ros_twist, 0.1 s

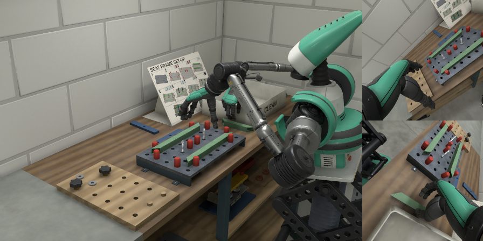R 451 -170 76, -3 -29 -96, 12 95 -29, 35, tips 15 22 124, 23 72 125, 6 72 125, -10 40 66, -21 39 59. L 359 382 270, 0 0 -100, -97 24 0, 96, tips 15 12 123, 21 -106 124, 4 -106 125, -13 -107 122, -28 -104 102. Base. Camera -186 1499 804, 45 -80 -40, -87 -49 1

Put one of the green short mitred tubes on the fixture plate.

right_twist: {linear: {x: 0.000, y: 0.002, z: -0.038}, angular: {x: 0.00, y: 0.00, z: 0.00}}
right_gripper: {position: 0.035}
right_thumb: {thumb_x: 0.000, thumb_y: 0.000, thumb_z: 0.000}
right_index: {index_x: 0.000, index_y: 0.000, index_z: 0.000}
right_middle: {middle_x: 0.000, middle_y: 0.000, middle_z: 0.000}
right_ring: {ring_x: 0.000, ring_y: 0.000, ring_z: 0.000}
right_little: {little_x: 0.000, little_y: 0.000, little_z: 0.000}
left_twist: {linear: {x: 0.000, y: 0.000, z: 0.000}, angular: {x: 0.00, y: 0.00, z: 0.00}}
left_gripper: {position: 0.096}
left_thumb: {thumb_x: 0.000, thumb_y: 0.000, thumb_z: 0.000}
left_index: {index_x: 0.000, index_y: 0.000, index_z: 0.000}
left_middle: {middle_x: 0.000, middle_y: 0.000, middle_z: 0.000}
left_ring: {ring_x: 0.000, ring_y: 0.000, ring_z: 0.000}
left_little: {little_x: 0.000, little_y: 0.000, little_z: 0.000}
cmd_vel: {linear: {x: 0.000, y: 0.000}, angular: {z: 0.00}}
